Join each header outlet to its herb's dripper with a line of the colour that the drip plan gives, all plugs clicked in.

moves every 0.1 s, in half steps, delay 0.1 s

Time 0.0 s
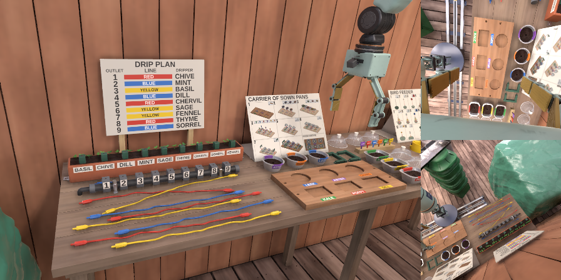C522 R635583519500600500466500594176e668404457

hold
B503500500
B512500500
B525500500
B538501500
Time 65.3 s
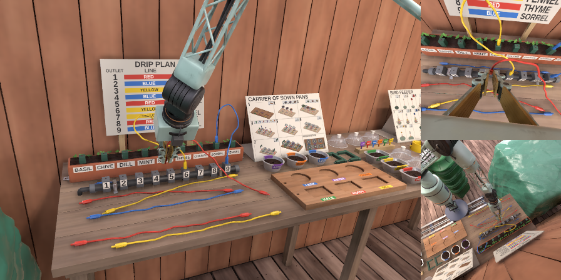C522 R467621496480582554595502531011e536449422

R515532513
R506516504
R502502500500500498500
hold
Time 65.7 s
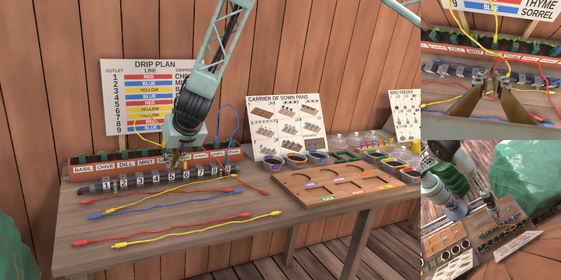C522 R471627500477581554594503535011e536453427

hold
hold
hold
hold
R502506498502500502500
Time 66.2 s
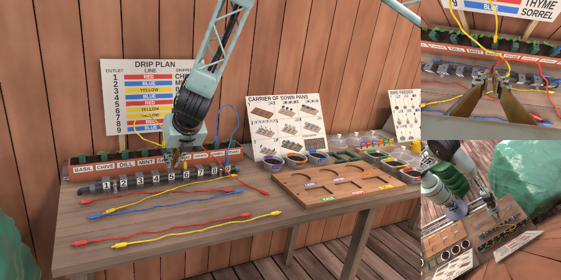C522 R471627500478581554594502535011e536453427

R502514498506500502500
R500516502
R498512506
R498508508
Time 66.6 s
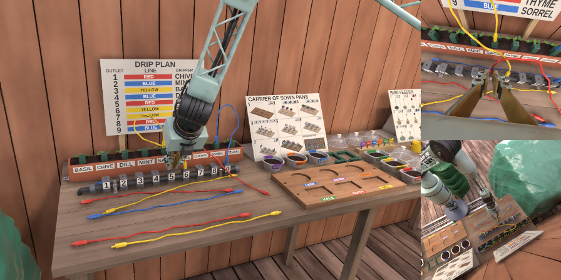C522 R471629500477580556594503535011e534455427

R498506506
R498504504
R498504504
R498508502
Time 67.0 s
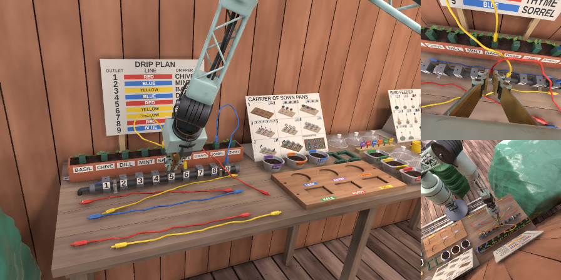C522 R471630501477580556594502535011e534456428

R500516498
R500524498
R500530498
R500528500498500500500
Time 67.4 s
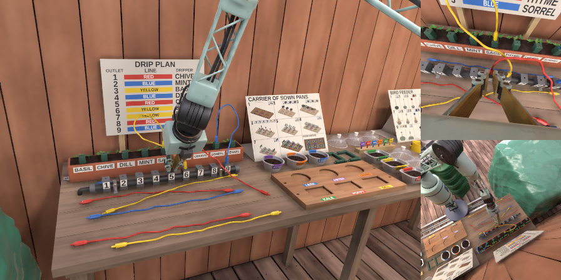C522 R471632501477579557594503535011e533458428

R500522500
R500506498
R500498500
R500496498
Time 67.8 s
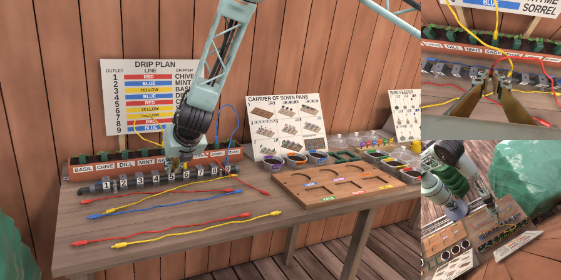C522 R471633501477579557594502535011e532459428

hold
hold
hold
hold
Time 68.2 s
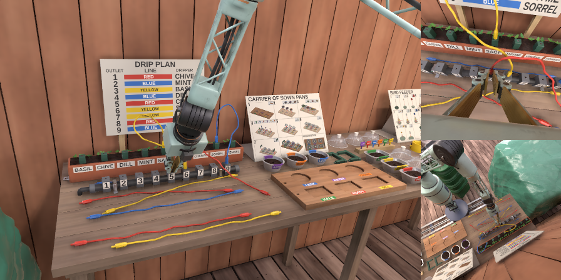C522 R471633501477580556594503535011e533459429

hold
hold
R498498500498502498512
hold
